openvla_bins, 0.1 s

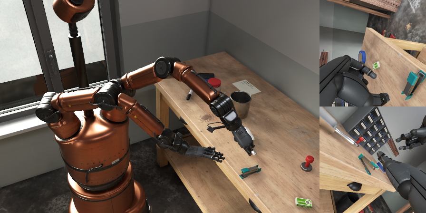R 208 245 1346, 50 74 44, 81 -23 -54, 25, tips 47 87 63, 22 121 81, 4 129 86, -15 121 82. L 345 174 1219, 39 59 71, -44 -56 70, 22, tips 12 -15 105, 13 -63 105, 5 -37 62, -8 -34 56. Camera 1922, 0 -79 -61

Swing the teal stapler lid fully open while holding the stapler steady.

128 133 132 128 128 128 80 128 128 128 128 128 128 128 128 128 128 128 128 128 133 132 128 128 128 69 128 128 128 128 128 128 128 128 128 128 128 128
